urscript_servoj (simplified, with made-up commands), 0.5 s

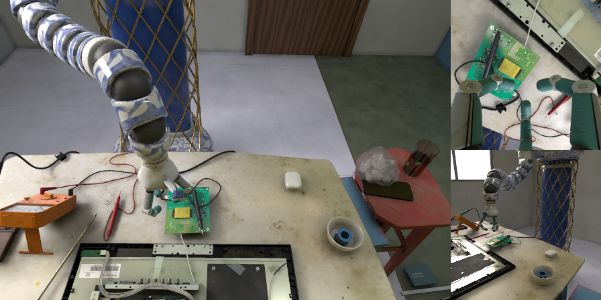R joints 18 20 -34 9 -31 -35 119, 772 180 80, 9 3 -100, 13 -99 -2, 38, tips 0 -27 132, 24 14 132, -23 14 132. Torso joints 453. Camera 1216 317 749, -68 2 -73, 0 100 2
servoj([0.3058, 0.3542, -0.5958, 0.1554, -0.5388, -0.6175, 2.0713])
rq_move(186)
set_thumb([0.000, -0.027, 0.132])
set_index([0.024, 0.014, 0.132])
set_middle([-0.023, 0.014, 0.132])
set_torso([0.453])

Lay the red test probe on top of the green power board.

servoj([0.3543, 0.2680, -0.6451, 0.2342, -0.8551, -0.6506, 1.8492])
rq_move(185)
set_thumb([0.000, -0.026, 0.132])
set_index([0.023, 0.013, 0.132])
set_middle([-0.024, 0.014, 0.132])
